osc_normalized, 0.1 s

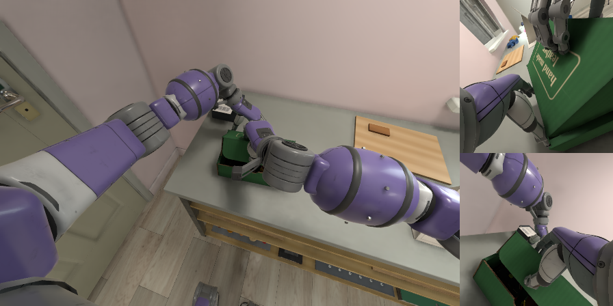R 465 64 943, 30 15 -94, 85 40 34, 56, tips 16 11 125, 21 82 125, 4 82 125, -13 82 122. L 590 97 857, -5 -1 -100, -12 99 0, 95, tips 15 8 124, 21 -102 125, 4 -102 126, -13 -103 121. Base. Head 18 53. Camera 145 22 1335, 57 18 -80, 30 -95 0

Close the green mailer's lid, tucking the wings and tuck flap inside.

[-0.001, 0.003, -0.023, 0.007, -0.013, 0.000, 0.14, 0.000, 0.000, 0.000, 0.000, 0.000, 0.000, 0.000, 0.000, 0.000, 0.000, 0.000, 0.000, 0.000, 0.000, 0.000, 0.000, 0.000, 0.000, -0.97, 0.000, 0.000, 0.000, -0.006, 0.002, 0.001, 0.000, 0.000, 0.000, 0.000, 0.000, 0.000, 0.000, 0.000, 0.000, 0.000, 0.000]
